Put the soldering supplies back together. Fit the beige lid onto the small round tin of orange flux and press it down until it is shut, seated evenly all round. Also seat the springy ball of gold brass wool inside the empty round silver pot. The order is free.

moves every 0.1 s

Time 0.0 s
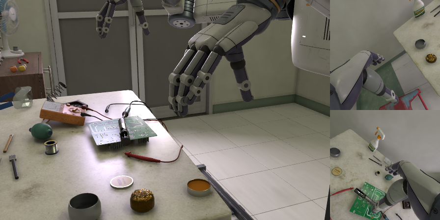C518 R475519478500600500406500465096t515488623i521606624m504606625r487607622l472604602e515510558 L520534371500600500593500535096t515512623i521394624m504394625r488393622l472396602e606530347

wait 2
Li501500500r500511501l500502501
Li502500500m501500500r500542494l502524507
Li502500500m502500500r502563467l506554496
Lr503550448l507561468
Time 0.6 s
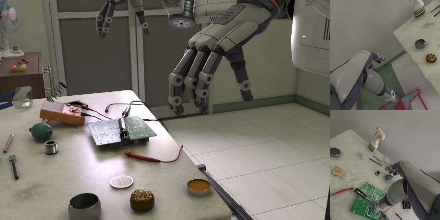C518 R475519478500600500406500465096t515488623i521606624m504606625r487607622l472604602e515510558 L520534371500600500593500536096t515512623i523395624m505394625r488438613l474424609e606530347

Lr502523457l505538455
Ll501510466
Ll500499484
Lt500499500i501501500m500501500r500499495
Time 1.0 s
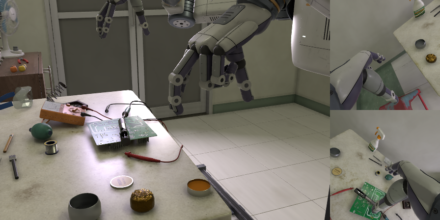C518 R475519478500600500406500465096t515488623i521606624m504606625r487607622l472604602e515510558 L520534371500600500593500536096t515512623i523394624m506394625r490461570l478461564e606530347

L498504502500501500500t500488501i501508501m500512500l501500497
L495509506500502500500i500508501
L490517511500504500500t500493501i500507501m500505500
L486524515500505500500t500497500i500505500m500503500
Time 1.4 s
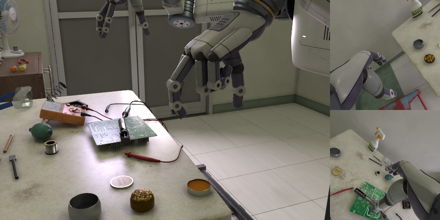C518 R475519478500600500406500465096t515488623i521606624m504606625r487607622l472604602e515510558 L518538373500600500594500533082t515501624i524403625m506404625r490460566l479461560e605532348

L482532519500507500500t500491501i500505501m500505500r500500499l500500499
L478539524500509501500t500499500i500502500m500503500r501500500
L476543526500509501500t500491500i500504500m500504500r500500499l500500499
L476545528500509501500t500503499i500500499m500499500r500500501l500500501
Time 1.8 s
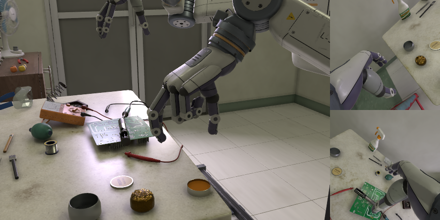C518 R475519478500600500406500465096t515488623i521606624m504606625r487607622l472604602e515510558 L510552381500600500598500522073t515496625i524408626m506408625r490460566l479461559e601539353

L476544527500510501500
L475544528500510501500
L475542527500510501500t500503500i500499500
L474542529500510500500r500500499l500500499
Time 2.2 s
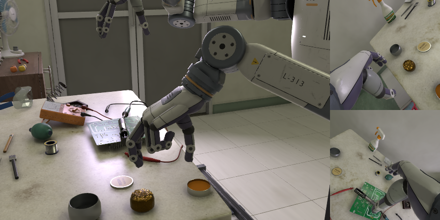C518 R475519478500600500406500465096t515488623i521606624m504606625r487607622l472604602e515510558 L501568391499600500599501510077t515499624i524407625m506407625r490460567l479461560e596547360

L475536527500509500500
L478528525500507501500
L482519519500505501500
L487513515500504501500
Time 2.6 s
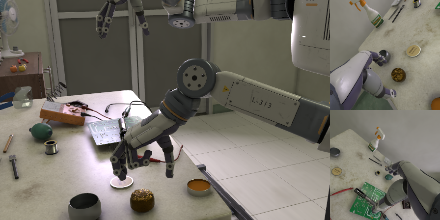C518 R475520478500600500406500465096t515488623i521606624m504606625r487607622l472604602e515510558 L491582402500600500600500498078t515500624i524407625m506407625r490460566l478461559e589551368

L492507509
hold
L499501500
hold
hold
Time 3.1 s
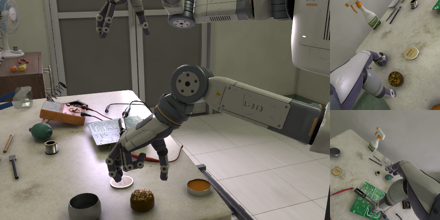C518 R475519478500600500406500465096t515488623i521606624m504606625r487607622l472604602e515510558 L488584405499600500600501496078t515500624i524407625m506407625r490460566l478461559e588551370

L500512499t500494500i500506500m500505500
L500523499
L501527499t500494500i500506500m500505500e505506502
L500522500t500499500i500501500m501500500
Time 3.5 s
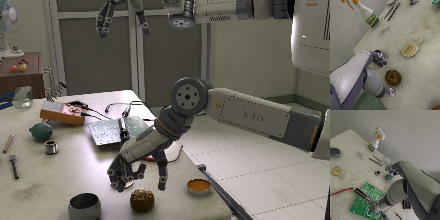C518 R475519478500600500406500465096t515488623i521606624m504606625r487607622l472604602e515510558 L488591404499600500600501496067t515494624i524413625m506412625r490460566l478461559e589553371

L500515499t500489500i500506500m500505499r500500499
L500510501t500497500i500502500m500503500r500500501
L500505500t500489500i500506500m500506500r500500499l501500499
Lt500503500i500499500m500500501r500500501l501500500
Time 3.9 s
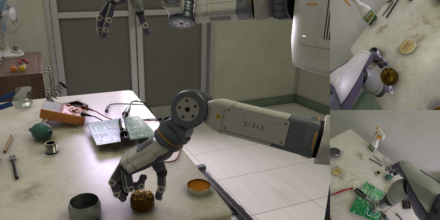C518 R475520478500600500406500465096t515488623i521606624m504606625r487607622l472604602e515510558 L488596404499600500600501496056t515488624i524417625m506416625r490460566l479461559e590555372

Lm500499500
Ll500500501
hold
Lt500489500i500511500m500512500
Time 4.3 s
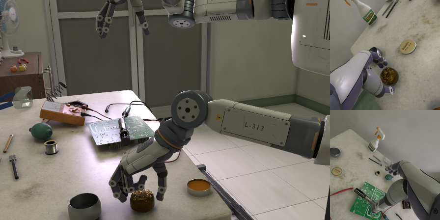C518 R475520478500600500406500465096t515488623i521606624m504606625r487607622l472604602e515510558 L488596404499600500600501496061t515491624i524416625m506415625r490460566l479461560e590555372

Lt500495500i500502500m500502500r500500499
Lt500496500i500503500m500503500
Lt500496500i500505500m500505500
Lt500496500i500505500m500505500
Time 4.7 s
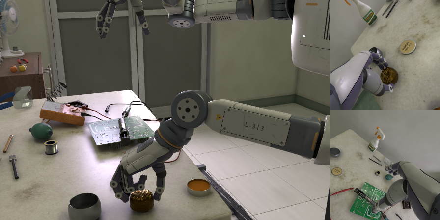C518 R475519478500600500406500465096t515488623i521606624m504606625r487607622l472604602e515510558 L488596404499600500600501496047t515484624i524422625m506421625r490460566l479461560e590555372

Lt500496500i500505500m500505500
Li500501500
Lt500493499i499504500m500504499r500499499l500500498
Lt501487498i499507499m500506498r500500497l501500497
Lt501486497m500507498
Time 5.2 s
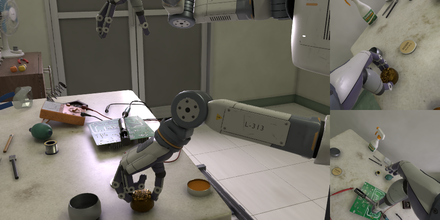C518 R475519478500600500406500465096t515488623i521606624m504606625r487607622l472604602e515510558 L488596404499600500600501496035t515478624i523427625m506428625r490460564l479461558e590555372

L500496500t501489498i500506499m500506499r500500497l501499497
L500489500t500495499m500504500r500500497
L500478500500499500500t500498500i500503500m500502500r500500497l500500498
L500469500500498500500t500499500r500500497l500500498
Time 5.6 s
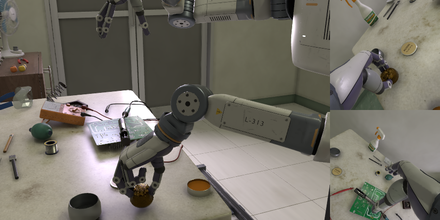C518 R475520478500600500406500465096t515488623i521606624m504606625r487607622l472604602e515510558 L488592404499600500600501497028t516474623i523430625m506431625r490460561l479460555e589553371

L492462499500497500500t500499500m500501500r499499499l500499499
L480459496500497500500t500499500i500502500l500499500
L465466493500497500500t500499500i500501500r500499502l500500502
L452481490500497500500t500499500r500500502
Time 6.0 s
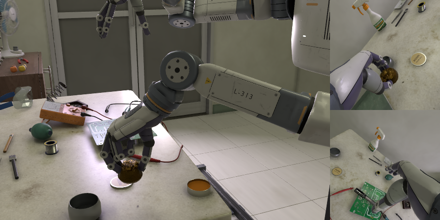C518 R475519478500600500406500465096t515488623i521606624m504606625r487607622l472604602e515510558 L481577403499600500600501501031t515476624i524430626m506430625r490459560l479460554e581547372

L450494490500497500500t500499500r500500503l500501502
L455499491500497500500m500501500
L466500493499497501500r500500502l501500502
L475500495499498501500
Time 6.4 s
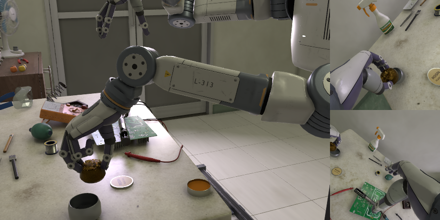C518 R475520478500600500406500465096t515488623i521606624m504606625r487607622l472604602e515510558 L463575399499600500600501505033t515478625i524430626m506430625r490459563l478461557e568538382

L485501497t500498500r500500501
L493501498
Lr500500501
hold
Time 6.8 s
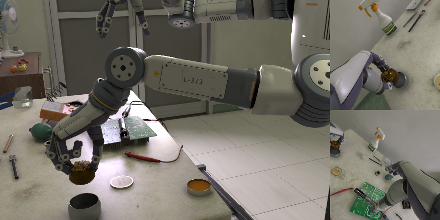C518 R475520478500600500406500465096t515488623i521606624m504606625r487607622l472604602e515510558 L459575398499600500600501505034t515479625i524430626m506430625r490459564l479460558e565536385

L500500500l500501501
L500501500
L499509500
L499519500
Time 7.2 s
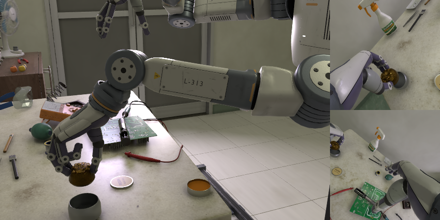C518 R475519478500600500406500465096t515488623i521606624m504606625r487607622l472604602e515510558 L459576398499600500600501505034t515479625i524430626m506430625r490459565l479461559e565536385

L499529500
L500534500
L500529500
L500520500
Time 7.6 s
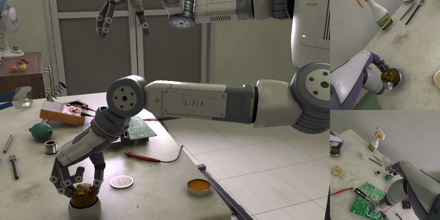C518 R475520478500600500406500465096t515488623i521606624m504606625r487607622l472604602e515510558 L459588398499600500600501505034t515479625i524430626m506430625r490459565l479461559e566540388

L500512500
L500507500500499500500
L500503500
hold
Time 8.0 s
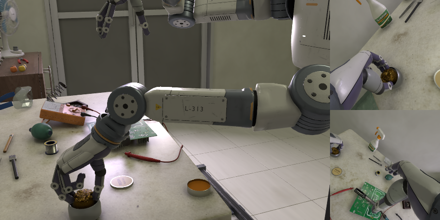C518 R475519478500600500406500465096t515488623i521606624m504606625r487607622l472604602e515510558 L459592398499600500600501506034t515479625i524430626m506430625r490459565l479461559e566541390

hold
L500500500
hold
Lt500498500i500500499m500500499
Lt500502500i500496500m500496500r500500501
Lt500506499i500492500m500491500l500500501
Lt500507499i500491500m500491500
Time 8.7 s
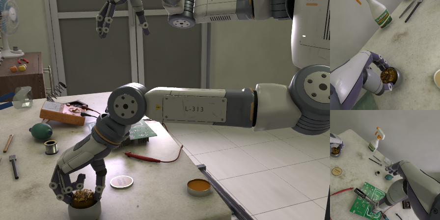C518 R475519478500600500406500465096t515488623i521606624m504606625r487607622l472604602e515510558 L459592398499600500600501506041t515482625i524426625m506426625r490459565l479461559e566541389

Lt501506500
hold
Lt500501500
hold
L500497500
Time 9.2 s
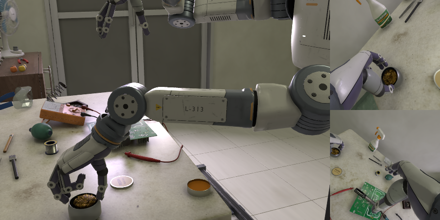C518 R475519478500600500406500465096t515488623i521606624m504606625r487607622l472604602e515510558 L459592398499600500600501506052t515487624i524419625m506420625r490459566l479461560e566541389

L500493500
L500486500e500494493
L500480500
L500481500
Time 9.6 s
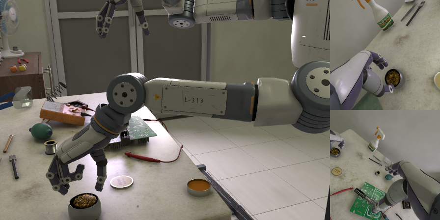C518 R475520478500600500406500465096t515488623i521606624m504606625r487607622l472604602e515510558 L459585398499600500600501506052t515487624i524419625m506420625r490459566l479461560e566539387

hold
hold
hold
L500493501500502500500
L501487503500503500500
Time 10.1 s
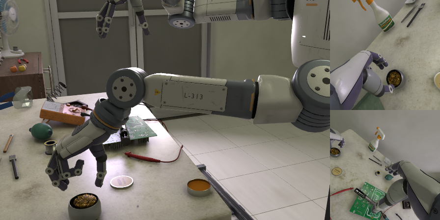C518 R475520478500600500406500465096t515488623i521606624m504606625r487607622l472604602e515510558 L459584398499600500600501505052t515487624i524419625m506420625r490459566l479461560e566538387

L506484512500505500500
L512488522501507500500
L517493534501509500500
L520499540500510500500
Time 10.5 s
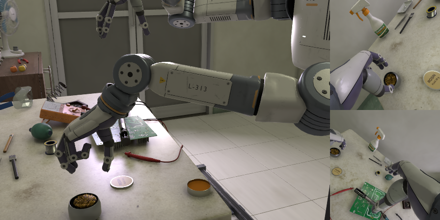C518 R475519478500600500406500465096t515488623i521606624m504606625r487607622l472604602e515510558 L463578406498600500600502496052t515487624i524419625m506420625r490459566l479461560e568540385

L522506545500511500500
L522512543500511500500
L518516535500509499500
L513518527500507499500
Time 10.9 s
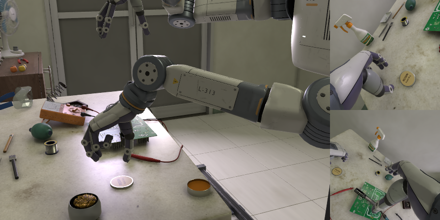C518 R475519478500600500406500465096t515488623i521606624m504606625r487607622l472604602e515510558 L471582423498600500598502482052t515487624i524419625m506420625r490459566l479461560e571546386

L509515519500506500500
L506511512501504500500
L503506505
L501503502
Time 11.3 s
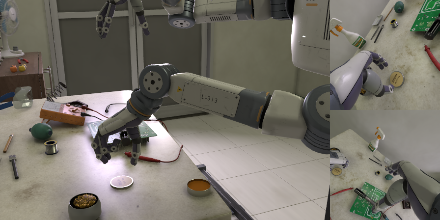C518 R475519478500600500406500465096t515488623i521606624m504606625r487607622l472604602e515510558 L474587428498600501597502477052t515487624i524419625m506420625r490459566l479461560e572549387

hold
L500500500
hold
L500507499
L500520499499501500500
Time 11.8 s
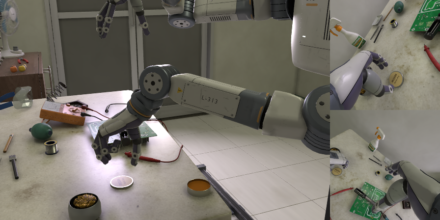C518 R475519478500600500406500465096t515488623i521606624m504606625r487607622l472604602e515510558 L474588428498600501597502477052t515487624i524419625m506420625r490459566l479461560e572550387

L501528500e503506503
L500526500
L500518500
L500513500
